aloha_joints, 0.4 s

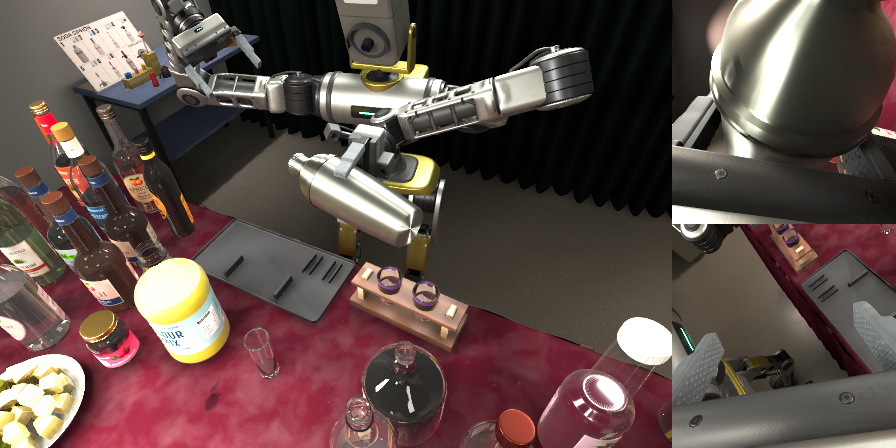R joints 98 80 -34 111 -40 92 6, 283 -244 365, 32 75 -58, 83 -52 -20, 110. L joints 132 30 -114 128 -154 80 23, 507 74 291, 100 -8 -1, -1 -4 -100, 85. Torso joints 407. Base. Camera 965 270 694, -66 -31 -68, -35 93 -9
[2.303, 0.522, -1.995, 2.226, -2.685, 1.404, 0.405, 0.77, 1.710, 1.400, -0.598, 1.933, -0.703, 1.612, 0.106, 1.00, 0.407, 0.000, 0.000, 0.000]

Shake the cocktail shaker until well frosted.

[2.300, 0.474, -1.969, 2.221, -2.681, 1.400, 0.411, 0.68, 1.697, 1.427, -0.596, 1.928, -0.688, 1.611, 0.082, 1.00, 0.407, 0.000, 0.000, 0.000]
